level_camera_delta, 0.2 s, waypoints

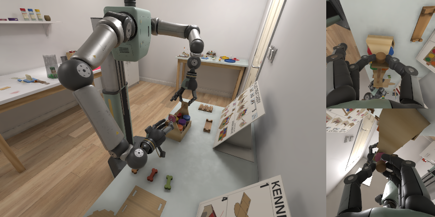R 28 428 564, 50 0 87, -71 57 41, 21, tips 0 -20 145, 23 11 146, 0 19 147, -23 11 145. L 146 419 774, -13 97 -22, 86 0 -50, 18, tips 0 19 144, 23 -82 143, 0 -17 145, -23 -86 142. Base. Camera 566, 1 51 86, 100 -2 0

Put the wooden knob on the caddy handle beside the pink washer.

R501500500500500500485t500506498i500500500m500491497r500501500 L499502500500500500485t500470484i500504501m500542473r500501500 B500500500
